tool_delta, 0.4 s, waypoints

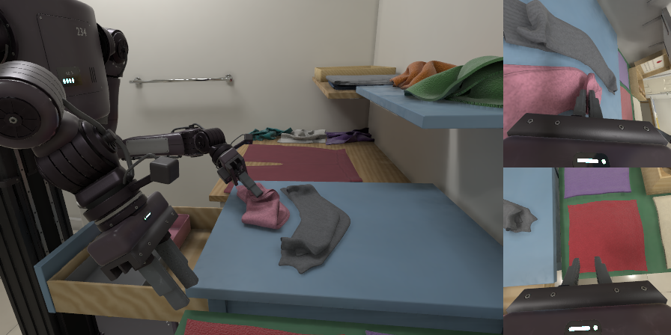R -100 276 322, 50 87 -6, -14 0 -99, 28. L 3 316 706, 61 53 -59, -7 -71 -71, 5. Base. Camera 510, -1 33 94, 100 4 0

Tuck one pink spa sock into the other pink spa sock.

R500500500 L500497501500501501535
